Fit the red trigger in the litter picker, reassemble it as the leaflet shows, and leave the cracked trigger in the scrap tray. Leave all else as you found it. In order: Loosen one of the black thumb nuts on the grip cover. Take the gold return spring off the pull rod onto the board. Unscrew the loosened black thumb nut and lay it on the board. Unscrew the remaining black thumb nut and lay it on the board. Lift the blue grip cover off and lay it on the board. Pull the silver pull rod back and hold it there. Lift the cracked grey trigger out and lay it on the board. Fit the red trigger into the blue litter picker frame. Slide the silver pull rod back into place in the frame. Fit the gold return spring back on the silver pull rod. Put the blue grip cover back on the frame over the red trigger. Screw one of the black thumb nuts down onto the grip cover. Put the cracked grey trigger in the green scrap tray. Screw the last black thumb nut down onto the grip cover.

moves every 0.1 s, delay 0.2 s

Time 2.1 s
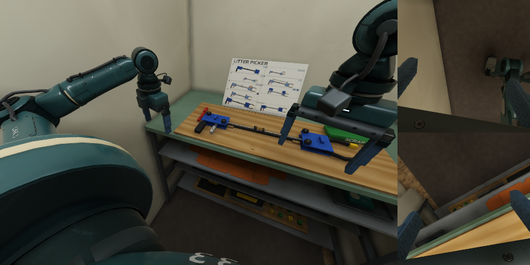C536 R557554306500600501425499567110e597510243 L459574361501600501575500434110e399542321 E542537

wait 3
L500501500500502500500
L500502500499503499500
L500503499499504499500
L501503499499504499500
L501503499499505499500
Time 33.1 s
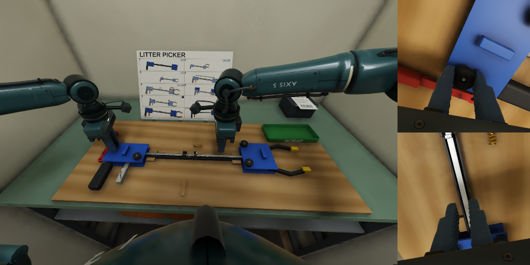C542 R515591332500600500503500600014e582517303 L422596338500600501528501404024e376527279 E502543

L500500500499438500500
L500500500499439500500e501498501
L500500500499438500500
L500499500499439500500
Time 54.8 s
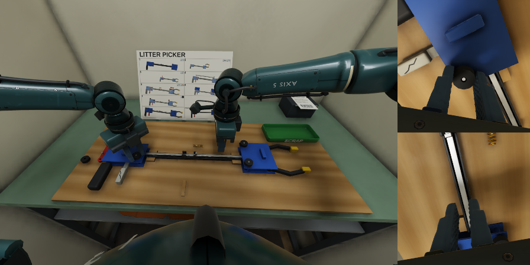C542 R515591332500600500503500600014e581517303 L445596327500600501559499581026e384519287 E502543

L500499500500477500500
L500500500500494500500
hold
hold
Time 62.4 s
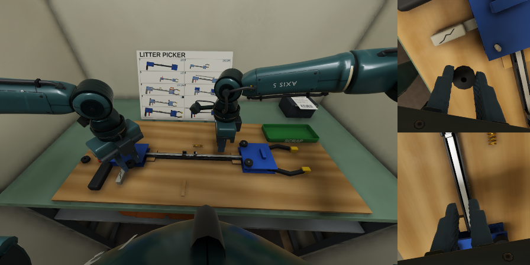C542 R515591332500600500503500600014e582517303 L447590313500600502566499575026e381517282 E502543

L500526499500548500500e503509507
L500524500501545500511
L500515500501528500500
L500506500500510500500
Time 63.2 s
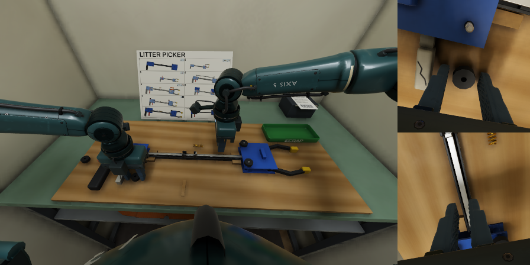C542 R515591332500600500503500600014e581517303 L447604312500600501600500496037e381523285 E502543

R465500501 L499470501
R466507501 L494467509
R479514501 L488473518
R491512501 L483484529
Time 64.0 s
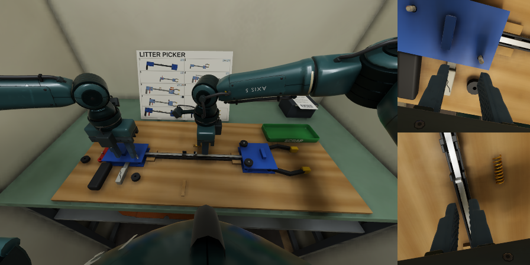C542 R502595332500600500503500600014e570520307 L438590325500600501600500496037e379519281 E502543

L495501509
hold
hold
L500506500500500500489
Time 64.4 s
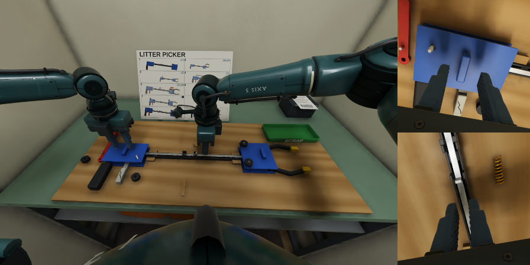C542 R502595332500600500503500600014e570520307 L433590333500600501600500496037e380520282 E502543

L500513500
L500516500
L500515500
L500509499
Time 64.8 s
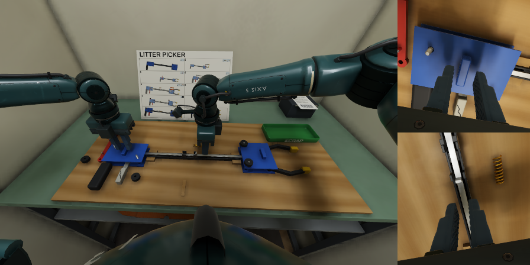C542 R502595332500600500503500600014e570520307 L433595333500600501600500496026e380522283 E502543

hold
L500500500
L500500500500500500474
hold
hold
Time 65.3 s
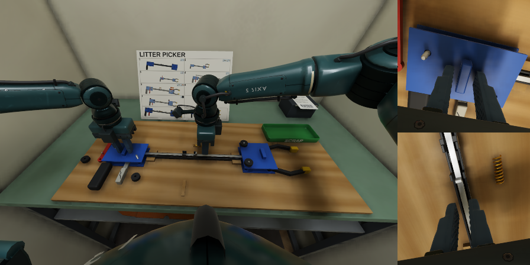C542 R502595332500600500503500600014e570520307 L433597333500600501600500496026e380522283 E502543

hold
hold
hold
hold
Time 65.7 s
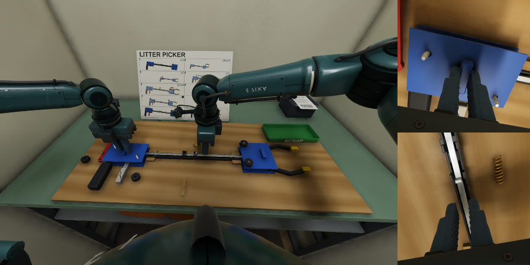C542 R502595332500600500503500600014e570520307 L433597333500600501600500496011e380522283 E502543

hold
R500507500 L500487500
R500514500 L500475502
R500518500 L503473512
R500517501 L506480524e515488514
R500511501 L510490536
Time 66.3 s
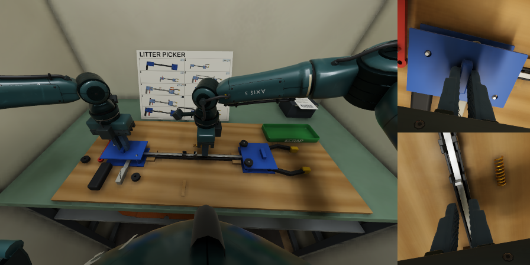C542 R502598332500600500503500600014e570522307 L433592333500600501600500496011e380521282 E502543

R500503500500500500486 L511499542
R500501500 L510510538
L508518530
L505524517
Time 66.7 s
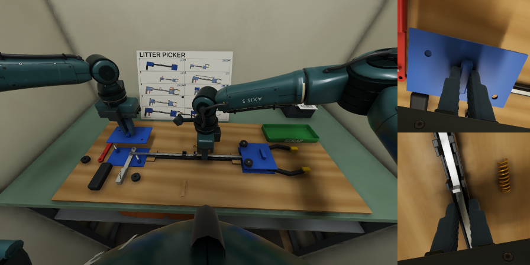C542 R502602333500600500503500600014e569524308 L436587347500600501600500496011e388518291 E502543

L502527507e507510508
L500528502e504509505
L500526501500500500515
L500516500
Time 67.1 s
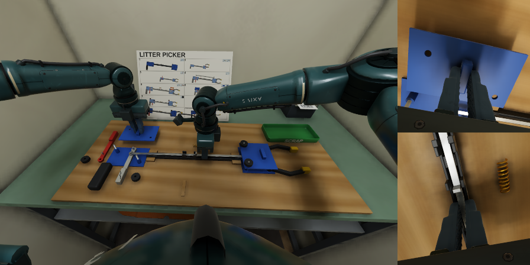C542 R502602333500600500503500600007e569524308 L439596355500600501600500496011e394523297 E502543

hold
hold
hold
hold
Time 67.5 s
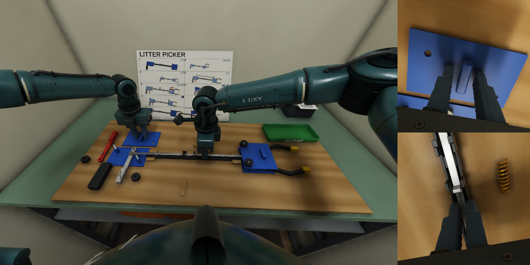C542 R502602333500600500503500600007e569524308 L439603356500600501600500496026e395525299 E502543

R500496499500500503500 L499483500
R500492499501500505500 L499466499500500500516
R501489500501500507500 L500458496
R501489501500500507500 L499462488e493480489
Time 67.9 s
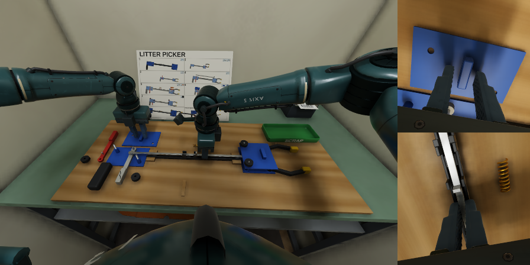C542 R502601332498600500503500600007e570524307 L439598356500600501600500496026e395524298 E502543

R500493501 L497475471
R500497500 L495487455
R500499499500500500500 L494496446
R500499500 L494500447500500500500
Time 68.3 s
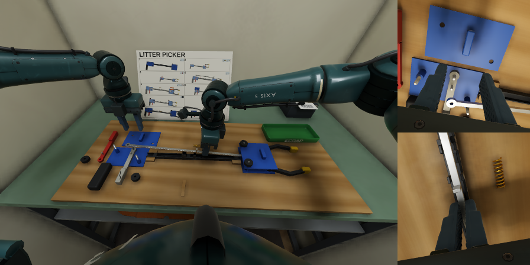C542 R502598333490600500503500600007e575523306 L438585347500600501600500496042e390517292 E502543

L496508453e478504474
L496516461
L498524477
L499527491
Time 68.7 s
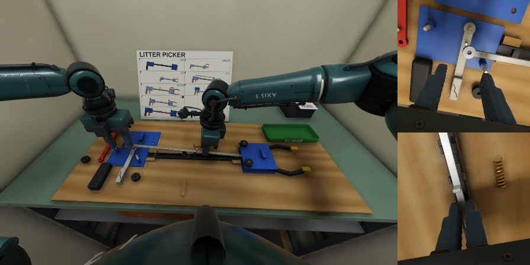C542 R502598333490599501503500600007e576524306 L436587326500600502600500496042e379518280 E502543

L500519499
hold
hold
hold
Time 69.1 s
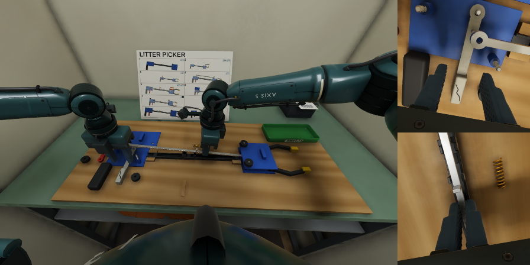C542 R502598333490599501504500600007e575523306 L436595322500600501600500496042e377522278 E502543

L500507500500500500484
L500515500
L500519500
L500517500
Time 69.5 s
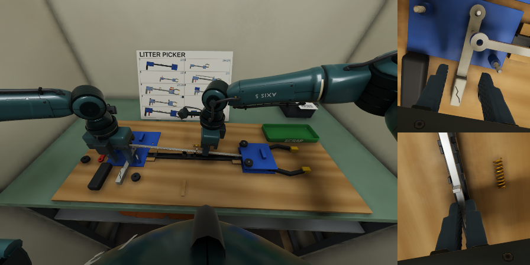C542 R502598333490599501503500600007e575523306 L436598322500600501600500496030e377523279 E502543

L500510500
L500504500
hold
L500500500500500500474
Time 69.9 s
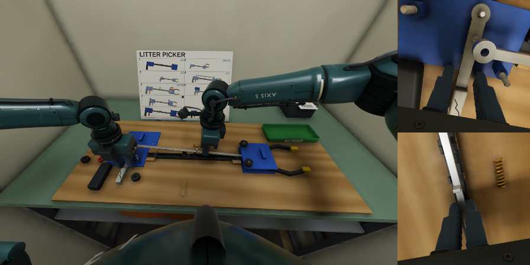C542 R502598333490599501503500600007e575524306 L436603322500600501600500496026e377525280 E502543

hold
hold
hold
hold
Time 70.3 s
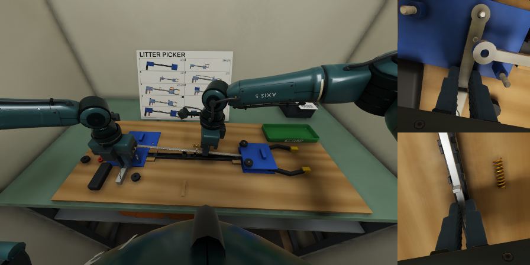C542 R502598333490599501503500600007e575523306 L436603322500600501600500496014e377525280 E502543

hold
L500493500
L500487499e501493498
L500484499
L500486500
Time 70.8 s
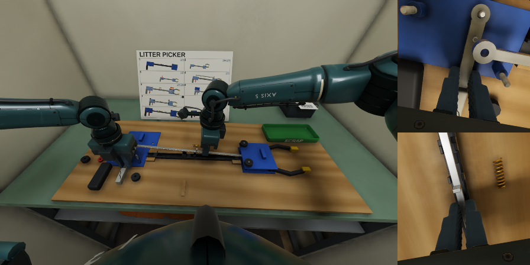C542 R502598333490599501504500600007e575524306 L436601322500600501600500496013e377524279 E502543

L500491500
L498496501500501500500
L488499501
L478496501
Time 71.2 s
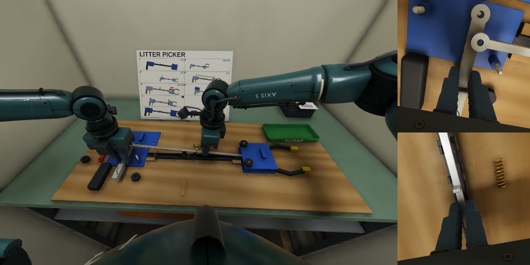C542 R502598333490599501503500600007e576523306 L436596322500600501600500496013e377522279 E502543

L479483500
L491470499500501500500
L512470495500506501500
L531477490499513501500e514482516
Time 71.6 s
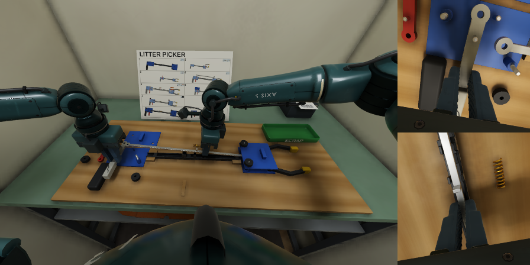C542 R503598333490599501503500600007e576523306 L429593322500600501600500495013e373523273 E502543

L544488486498518501500e522480526
L550496484498520501500e527482531
L552501483498520500500e531486533
L550502484498520500500e533489532
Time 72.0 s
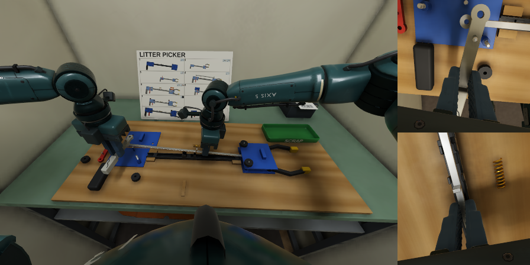C542 R502598333490599501503500600007e575524306 L442583318498600500597502476013e381515282 E502543

L543510486499518499500e533496529
L534520489499514499500e528502525
L520527493499508499500
L508532497
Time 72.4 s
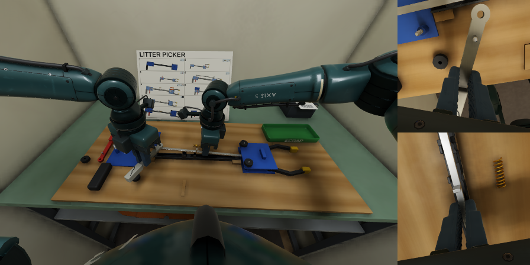C542 R502598333490599501503500600007e575523306 L460585312497600498588502452013e392512292 E502543

L501533500
L500531501500499500513
L500520500
hold
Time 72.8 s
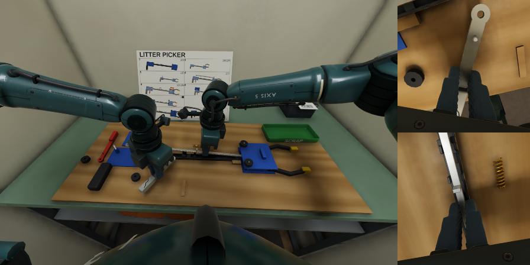C542 R503598333490599501503500600007e575524306 L466598310498600498584500446013e398518298 E502543

hold
hold
hold
L500484500
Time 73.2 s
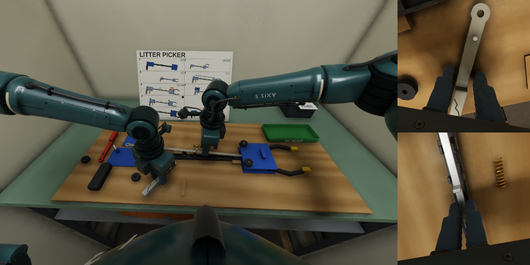C542 R502598333490599501503500600007e575524306 L466603310498600497584501446026e398520300 E502543

L499468501e495482491
L497461502
L494465504500504500512
L484474511500521499500
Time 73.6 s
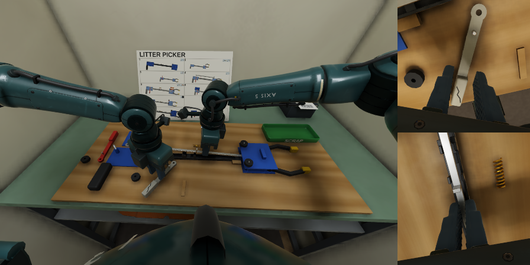C542 R502598333490600501503500600007e575523306 L465595311498600498584501446026e397517298 E502543

R500500500 L473485518500540499500
L466494523501549498500e475509481
L463498525501553498500e477510481
L461499526501553499500e479511482
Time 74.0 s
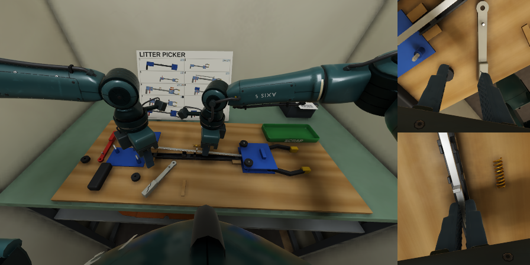C542 R502598333490599501503500600007e575523306 L457585316498600499558500419038e391515292 E502543

L461501526501554500500e482512484
L461501526501554500500e484512485
L461500526501554500500e487511487
L461500526502554500500e490509489
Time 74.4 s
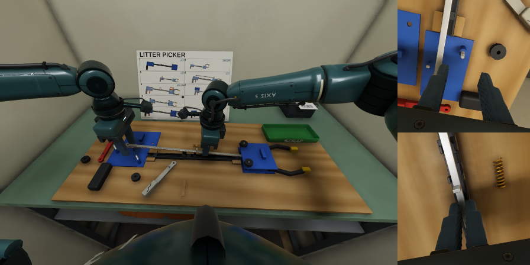C542 R503598333490600501503500600007e575523306 L441585327499600501485501401038e381519284 E502543

L462500526502553501500e492507491
L462501526502554501500e495505494
L463501525502553501500e496504495
L466505522502548501500
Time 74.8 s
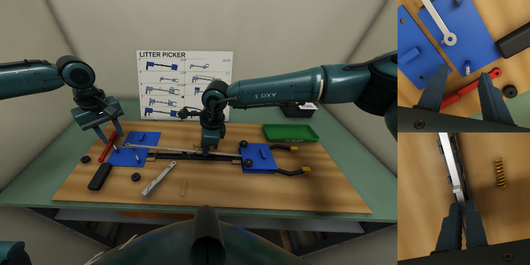C542 R502598333490600501503500600007e575524306 L422585339499600503415501448038e376524278 E502543

L474511517501536501500
L483518512501523501500
L493525506
L499523501
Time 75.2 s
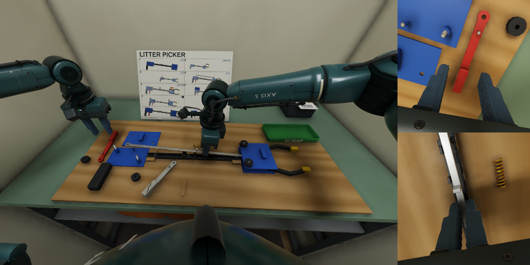C542 R502598333490600501503500600007e575523306 L411588346500600504400500496038e375526278 E502543

hold
L500502500
hold
hold
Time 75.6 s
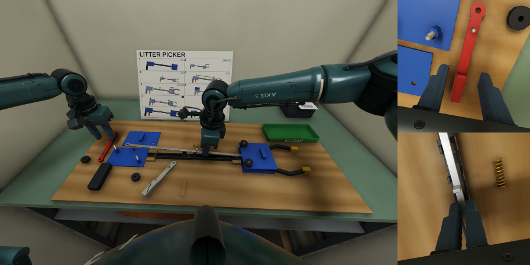C542 R502598333490600501503500600007e575523306 L410595347500600505400499502038e375529278 E502543

L501508499500501500488
L501516499
L500520499
L500517500
L500511500
